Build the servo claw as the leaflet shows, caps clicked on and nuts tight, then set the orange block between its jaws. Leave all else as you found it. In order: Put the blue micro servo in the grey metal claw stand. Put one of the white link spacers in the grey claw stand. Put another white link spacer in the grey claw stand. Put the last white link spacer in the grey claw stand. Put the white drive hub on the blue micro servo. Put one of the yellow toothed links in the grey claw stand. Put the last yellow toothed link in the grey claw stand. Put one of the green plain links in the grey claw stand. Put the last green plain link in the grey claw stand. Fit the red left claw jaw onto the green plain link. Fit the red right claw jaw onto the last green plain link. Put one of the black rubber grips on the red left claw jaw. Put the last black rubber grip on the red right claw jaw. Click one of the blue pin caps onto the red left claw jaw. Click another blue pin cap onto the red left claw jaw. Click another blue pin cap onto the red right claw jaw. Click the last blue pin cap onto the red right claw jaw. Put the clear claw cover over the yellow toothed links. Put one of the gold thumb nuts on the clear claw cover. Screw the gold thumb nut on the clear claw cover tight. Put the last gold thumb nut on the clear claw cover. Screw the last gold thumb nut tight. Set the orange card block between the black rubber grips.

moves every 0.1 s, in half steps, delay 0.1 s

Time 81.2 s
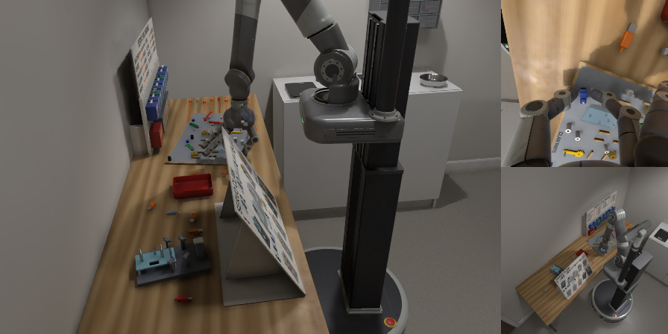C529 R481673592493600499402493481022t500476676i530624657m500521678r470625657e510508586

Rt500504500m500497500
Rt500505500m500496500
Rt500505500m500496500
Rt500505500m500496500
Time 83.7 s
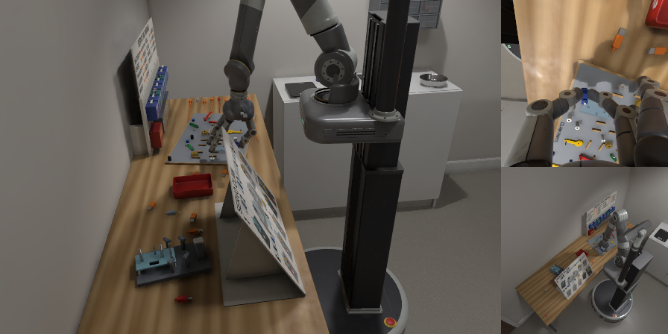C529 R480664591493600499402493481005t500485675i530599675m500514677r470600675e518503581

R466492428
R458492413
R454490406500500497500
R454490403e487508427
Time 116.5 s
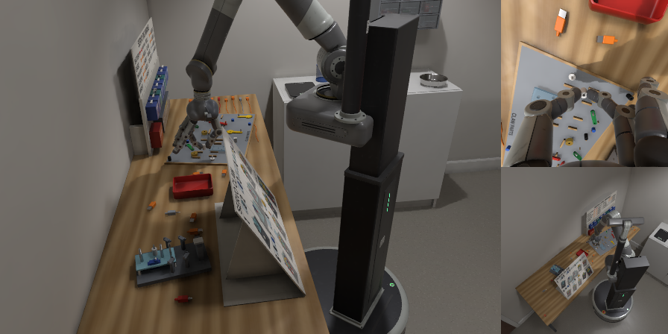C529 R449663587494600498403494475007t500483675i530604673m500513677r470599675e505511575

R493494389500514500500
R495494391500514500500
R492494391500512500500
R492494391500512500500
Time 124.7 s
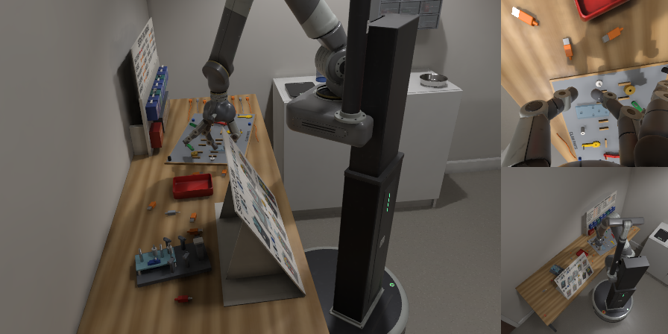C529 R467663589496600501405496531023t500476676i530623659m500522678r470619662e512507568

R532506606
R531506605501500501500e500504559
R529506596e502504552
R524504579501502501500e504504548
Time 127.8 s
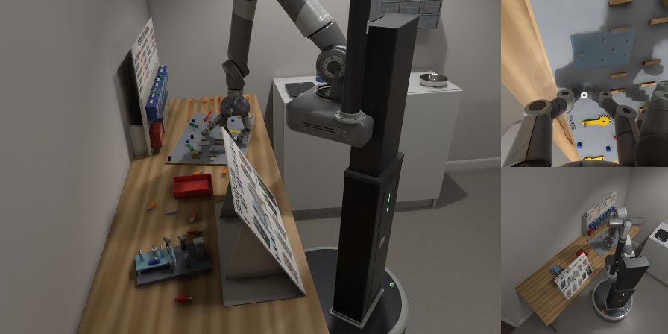C529 R477674625494600502405494531009t500482676i530623659m500515679r470619662e507513599

Rt500505498i500498502m500490495r500502498
Rt500508496i500493505m500485493r500497502
Ri500491507m500487494r500495504
R501494501t500509496i500491507m500486494r500495504
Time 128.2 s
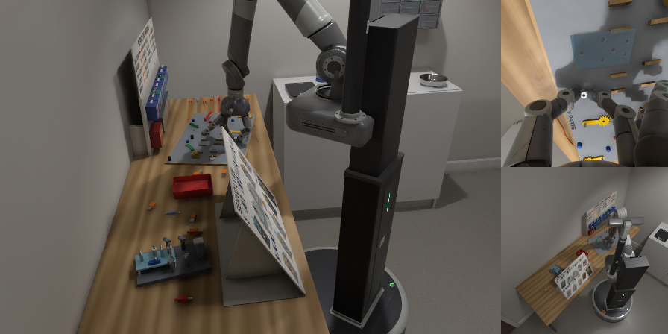C529 R477674625494600502405494531007t500483675i530617664m500513678r470614666e507513599

R500486503t500509497i500496503r500497502
R500478500i500498501r500498501
R499472499
R500472500r500496502
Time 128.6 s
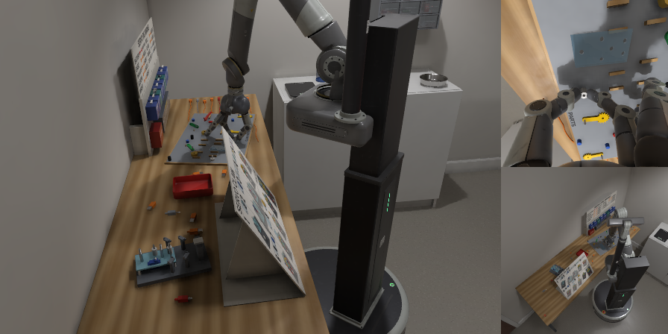C529 R477671625494600502405494531007t500483675i530609669m500513678r470609669e509511597

R500476500i500496502r500494503
R500486500i500494503r500494504
Ri500494503r500494503
Ri500494503
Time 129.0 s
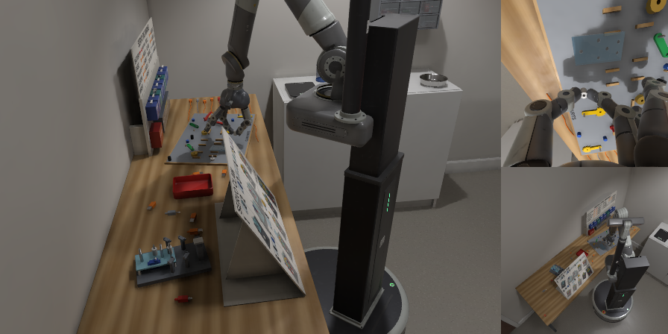C529 R477666625494600502405493531007t500483675i530605672m500513678r470604672e512508594

Ri500494503r500498501
R500498497i500494503r500497501
R496496484500496500500
R490494466500492500500
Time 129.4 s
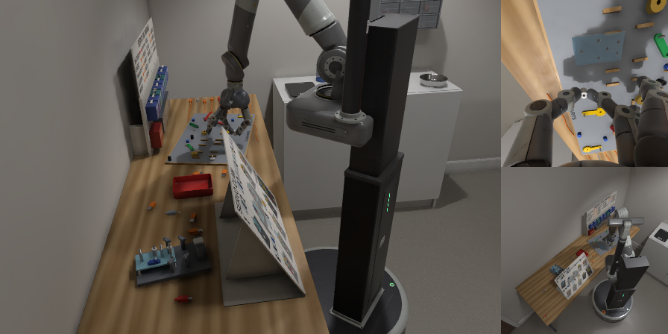C529 R477666624494600502405494530007t500483675i530597675m500513678r470598675e512508593

R484494441499488499500i500498501r500497501
R479494421499484499500
R475494408500480497500
R473492400500478497500
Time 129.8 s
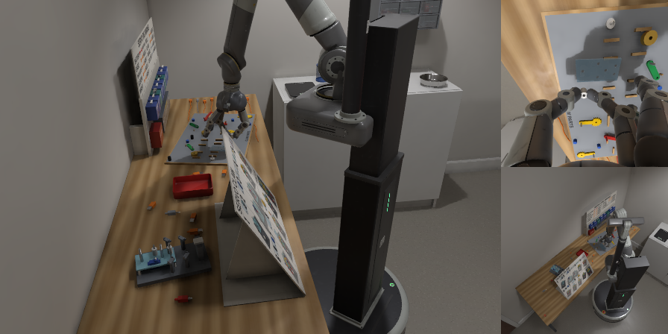C529 R474665613494600501403494522007t500483675i530595676m500513678r470595676e513507587

R469490395499478499500
R470490394499478499500e501498436
R472492396499478499500
R472492396500478497500
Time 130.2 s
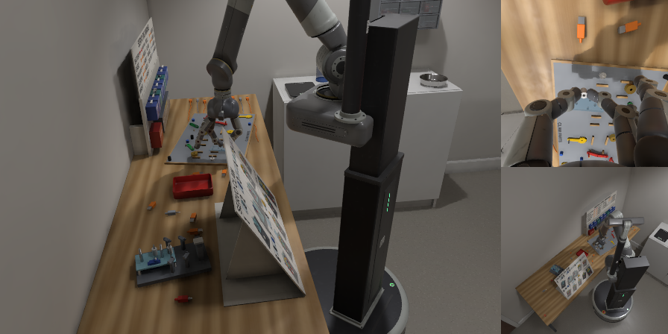C529 R468663590496600500400496505007t500483675i530595676m500513678r470595676e513506573

R472492396500478497500
R473492394499478499500
R475492396499480499500
R476492394499482499500
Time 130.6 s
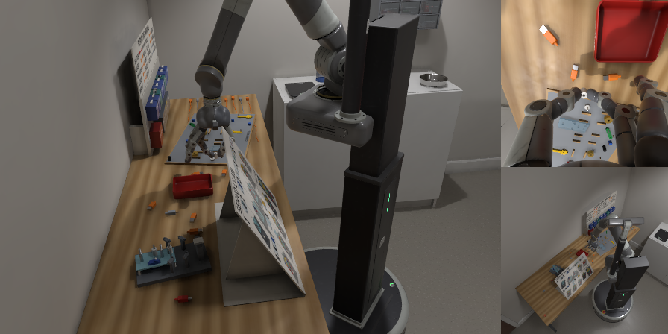C529 R461661566498600500401498488007t500483675i530595676m500513678r470595676e513507560

R477494393500482500500
R477494393500482500500
R479494394499484501500
R479494394499484501500e502518452
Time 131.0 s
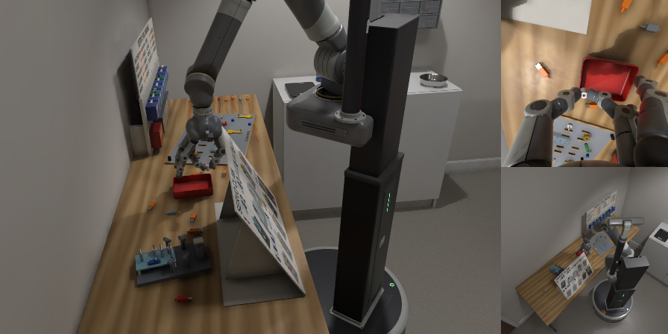C529 R456659540499600500404499473007t500483675i530595676m500513678r470595676e514510547

R479494394499484501500e502520449
R480494393499486501500
R480496393499486501500
R482496395499486501500
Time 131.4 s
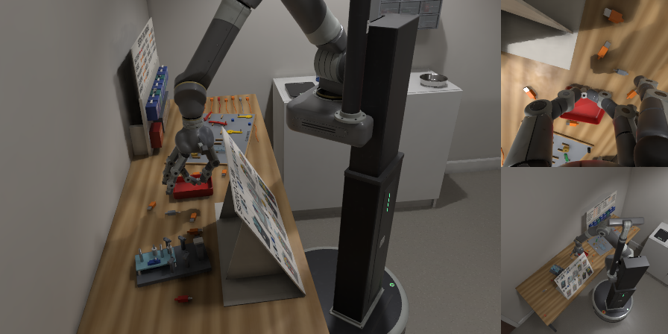C529 R452658519498600500407498463007t500483675i530595676m500513678r470595676e514514539

R483496393499488501500
R483496393497488503500
R483496393497488503500
R486496393497490503500
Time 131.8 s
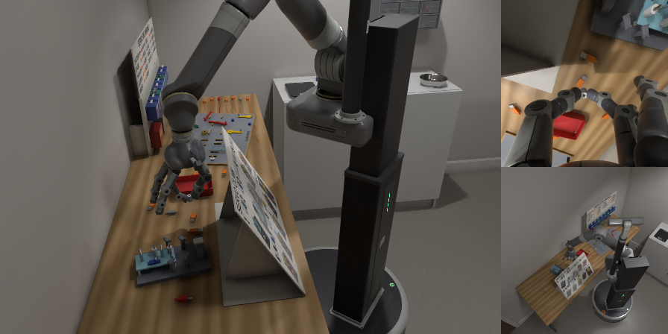C529 R448657495497600499411497454007t500483675i530595676m500513678r470595676e513520529

R486496393497490503500
R484496395497490503500
R486496396498488504500e499548452
R486498402498490504500e500550453
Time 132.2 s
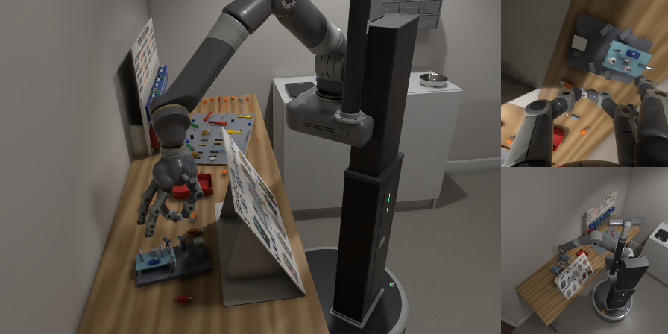C529 R444657468496600497416495446007t500483675i530595676m500513678r470595676e512532516

R489498417497492503500
R490498439497494503500
R493504463499496501500
R497510479
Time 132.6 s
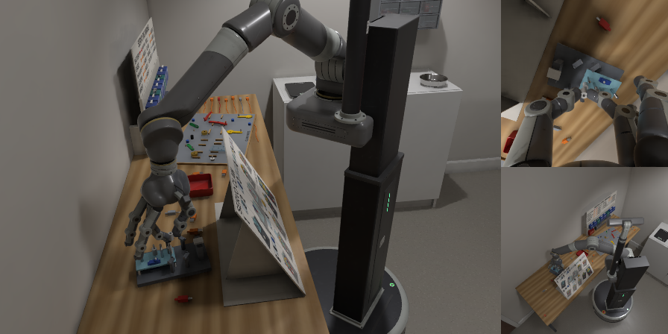C529 R442656452495600497419494442007t500483675i530595676m500513678r470595676e511539511

R499510490
R500506497
R500502500499498501500m500487495
R500502500
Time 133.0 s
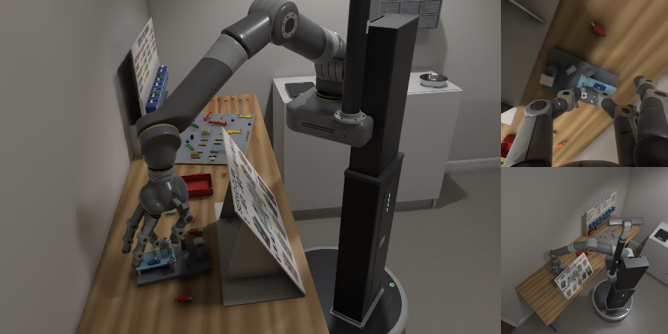C529 R442658449495600497419494441007t500483675i530595676m500513678r470595676e510542509

hold
hold
hold
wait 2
R501504501
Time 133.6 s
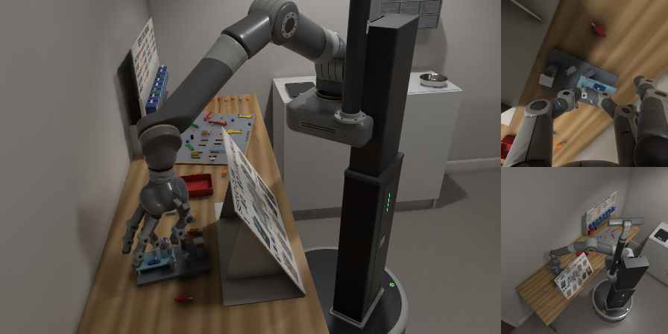C529 R441659449494600496420493441007t500483675i530595676m500513678r470595676e510542509

R500506503
R500508503
R500508500
R500512500
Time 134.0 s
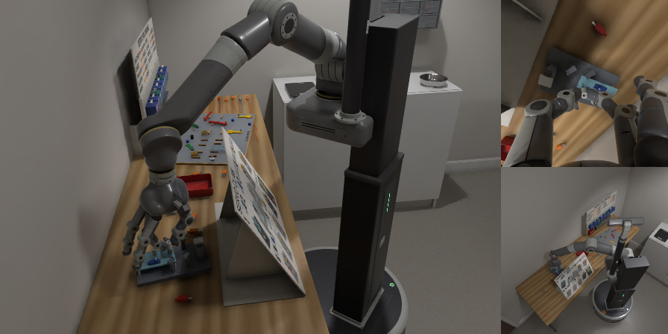C529 R441660450494600496420493441007t500483675i530595676m500513678r470595676e510542509

R500518500
R501522501499502499500
R501522501
R500520500500500500500
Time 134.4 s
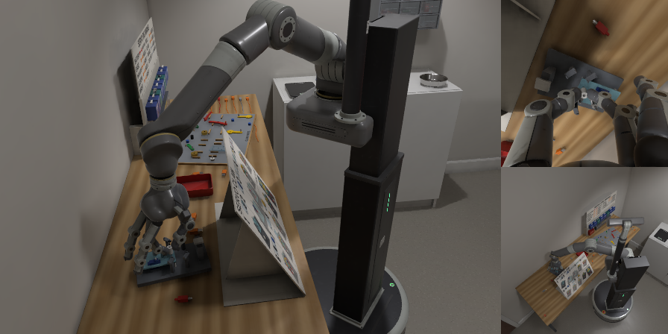C529 R442665450495600496419494441007t500483675i530595676m500513678r470595676e509545509

R500518500
R500512500
R500506503
R500502503
